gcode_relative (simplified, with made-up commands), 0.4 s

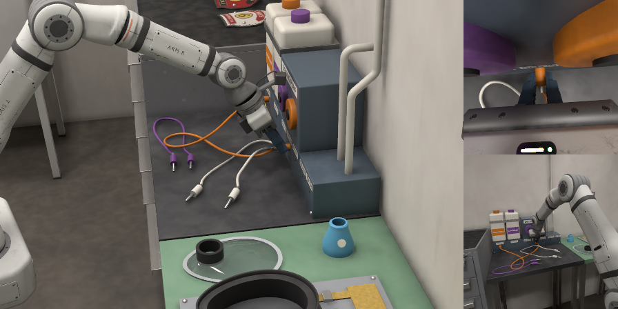R 747 -125 857, 48 -17 -86, -31 -95 1, 14. Base. Camera 9 -1464 1677, 37 80 -48, 90 -44 -4

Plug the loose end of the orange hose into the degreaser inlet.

G91 G1 X-5.4 Y2.0 Z-0.3 A0.2 B0.1 C-0.1 S0.3
